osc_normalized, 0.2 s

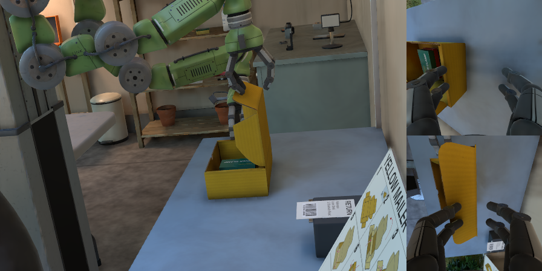R 529 1 257, 10 1 -99, 99 5 10, 46, tips 18 -31 146, 18 31 146, -18 31 147, -18 -31 147. L 448 187 57, 3 -46 -88, -4 88 -47, 101, tips 18 58 147, 18 -58 146, -18 -58 147, -18 58 147. Base. Camera 745 -1393 594, -24 92 -30, 97 21 -13

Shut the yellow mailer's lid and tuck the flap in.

[-0.162, -0.007, -0.094, 0.000, 0.023, 0.000, 0.27, 0.000, 0.000, 0.000, 0.000, 0.000, 0.000, 0.000, 0.000, 0.000, 0.000, 0.000, 0.000, 0.000, 0.000, 0.000, 0.000, 0.000, 0.000, -0.36, 0.000, 0.000, 0.000, 0.000, 0.008, 0.000, 0.000, 0.000, 0.000, 0.000, 0.000, 0.000, 0.000, 0.000, 0.000]
